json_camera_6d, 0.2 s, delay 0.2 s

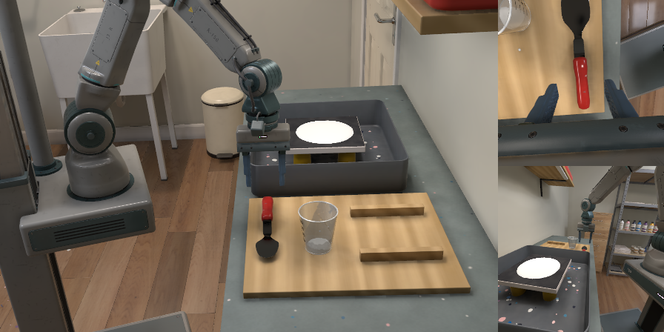R 36 30 1287, 5 93 35, -100 4 6, 60. Base. Camera 734, -6 -89 -46
{"arm": {"position": [0.036, 0.030, 1.287], "rotation": [-0.040, 0.357, -0.933, -0.998, 0.037, 0.056], "gripper": 0.060}, "base": [0.000, 0.000, 0.000]}

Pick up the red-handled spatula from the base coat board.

{"arm": {"position": [0.036, 0.041, 1.293], "rotation": [-0.038, 0.357, -0.933, -0.998, 0.038, 0.055], "gripper": 0.052}, "base": [0.000, 0.000, 0.000]}
